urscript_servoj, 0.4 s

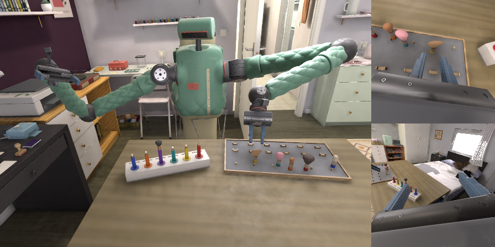R joints 18 64 25 112 111 -57 137, 665 -548 351, 74 67 -7, 64 -67 37, 110. L joints 120 57 -123 133 -135 54 81, 712 194 76, 74 -20 -64, -26 -97 0, 33. Torso joints 451. Base. Camera 1467 -62 555, -89 -3 -46, -1 100 -5
servoj([0.3111, 1.1239, 0.4375, 1.9573, 1.9301, -1.0022, 2.3899]) # right
rq_move(0) # right
servoj([2.0992, 0.9929, -2.1474, 2.3274, -2.3622, 0.9393, 1.4055]) # left
rq_move(179) # left
set_torso([0.451])
set_base([0.000, 0.000, 0.0000])

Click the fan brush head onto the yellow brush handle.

servoj([0.3098, 1.1233, 0.4397, 1.9586, 1.9299, -1.0027, 2.3902]) # right
servoj([2.0254, 0.9397, -2.1548, 2.2564, -2.4375, 0.9048, 1.4475]) # left
set_base([0.000, 0.000, -0.0001])
